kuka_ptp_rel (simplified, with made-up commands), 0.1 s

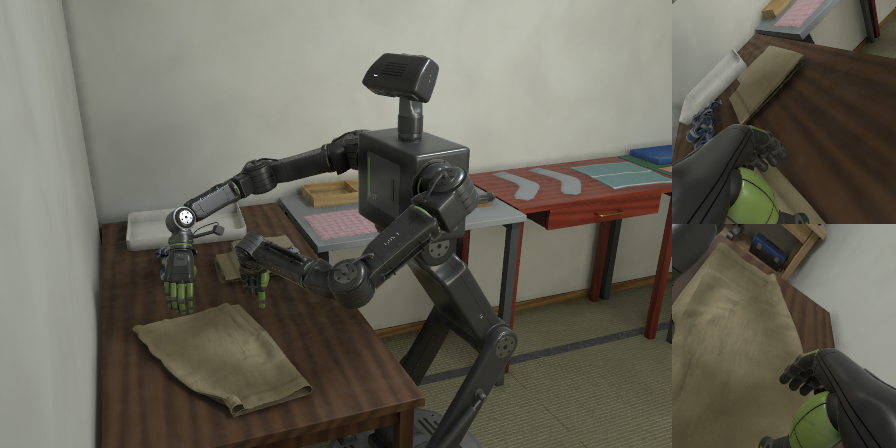R joints 70 36 -80 61 108 -56 -58, 589 -182 86, 0 1 -100, 34 94 1, 63, tips 15 8 124, 21 86 125, 4 86 125, -13 86 122, -28 89 109. L joints 59 6 -73 77 83 -69 -48, 406 -122 82, -1 0 -100, 33 94 -1, 63, tips 15 -8 124, 21 -86 125, 4 -86 125, -13 -87 122, -28 -89 109. Torso joints 447. Base. Camera 895 1327 899, -41 -83 -37, -89 45 -1

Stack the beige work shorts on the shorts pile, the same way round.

R: PTP_REL {A1 -0.04, A2 -0.04, A3 0.06, A4 -0.19, A5 0.09, A6 -0.06, A7 -0.19}
L: PTP_REL {A1 0.03, A2 -0.13, A3 -0.02, A4 -0.20, A5 0.01, A6 -0.01, A7 -0.05}
L: GRIP(63.3)
SET_base({forward 1.1, left -3.6, turn_left 0.85})
